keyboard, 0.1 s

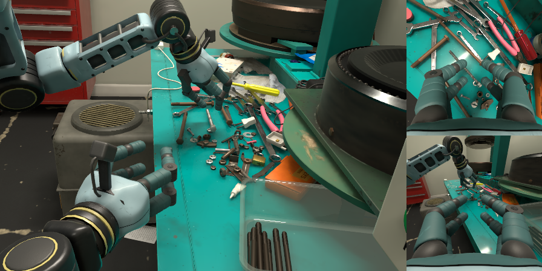R -55 283 447, 33 0 95, 95 0 -33, 23, tips 19 -20 131, 19 20 131, -19 20 131, -19 -20 131. L 43 327 800, 44 83 35, 79 -17 -59, 24, tips 19 20 131, 19 -20 131, -19 -21 131, -19 21 131. Camera 398, 3 47 88, 100 -6 0

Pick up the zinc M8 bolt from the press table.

L> s2 q3 x16 index 0 -1 0
